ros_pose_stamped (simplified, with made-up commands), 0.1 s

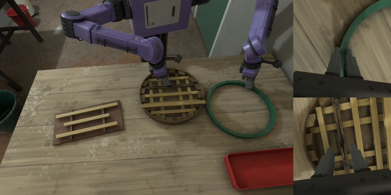R 488 -86 79, 6 31 -95, 98 -19 -1, 38. L 594 311 24, 26 23 -94, 64 -77 -1, 13. Camera 941 -254 702, -52 7 -85, 24 97 -6
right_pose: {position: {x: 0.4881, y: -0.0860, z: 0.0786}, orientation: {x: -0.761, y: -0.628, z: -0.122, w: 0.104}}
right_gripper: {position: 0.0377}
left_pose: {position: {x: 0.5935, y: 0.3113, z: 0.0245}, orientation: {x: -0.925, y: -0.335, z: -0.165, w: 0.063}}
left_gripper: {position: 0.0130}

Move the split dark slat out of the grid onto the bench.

right_pose: {position: {x: 0.4898, y: -0.0744, z: 0.0434}, orientation: {x: -0.760, y: -0.630, z: -0.119, w: 0.105}}
left_pose: {position: {x: 0.5938, y: 0.3113, z: 0.0233}, orientation: {x: -0.925, y: -0.336, z: -0.165, w: 0.059}}
left_gripper: {position: 0.0004}
